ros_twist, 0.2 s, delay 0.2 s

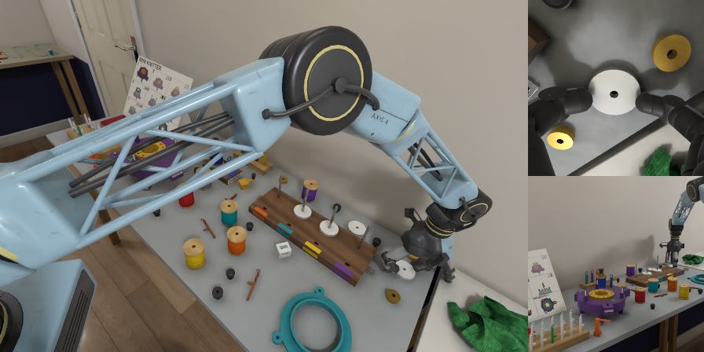R 179 -849 12, 0 0 -100, -16 -99 0, 44, tips 0 -37 160, 30 109 169, 0 31 160, -30 109 169. Base. Camera -113 -321 645, 75 -22 -63, -22 -97 8

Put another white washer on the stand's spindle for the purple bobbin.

twist: {linear: {x: 0.003, y: 0.000, z: 0.019}, angular: {x: 0.00, y: 0.00, z: 0.00}}
gripper: {position: 0.029}
thumb: {thumb_x: 0.000, thumb_y: 0.011, thumb_z: -0.004}
index: {index_x: 0.000, index_y: -0.010, index_z: 0.003}
middle: {middle_x: 0.000, middle_y: -0.019, middle_z: -0.006}
ring: {ring_x: 0.000, ring_y: -0.011, ring_z: 0.006}
cmd_vel: {linear: {x: 0.000, y: 0.000}, angular: {z: 0.00}}
